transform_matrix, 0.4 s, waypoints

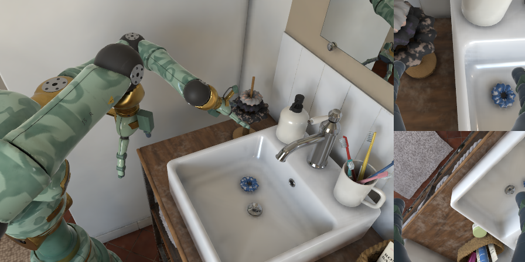R 299 52 392, 0 0 -100, 0 100 0, 83, tips 0 -50 96, 0 49 97. L 402 427 198, 59 48 -65, 62 -78 -2, 83, tips 0 47 96, 0 -48 97. Camera 536 -264 817, -26 66 -70, 93 36 0
right matrix: -1.000 0.001 -0.002 0.299 0.001 1.000 -0.002 0.052 0.002 -0.002 -1.000 0.392; gripper: 0.083; thumb: 0.000 -0.050 0.096; index: 0.000 0.049 0.097
left matrix: 0.519 0.621 0.588 0.402 0.391 -0.784 0.483 0.427 0.760 -0.021 -0.649 0.198; gripper: 0.083; thumb: 0.000 0.047 0.096; index: 0.000 -0.048 0.097

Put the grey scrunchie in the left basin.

right matrix: -1.000 0.001 -0.001 0.298 0.001 1.000 -0.001 0.052 0.001 -0.001 -1.000 0.392
left matrix: 0.395 0.708 0.585 0.365 0.387 -0.706 0.593 0.509 0.833 -0.008 -0.553 0.200
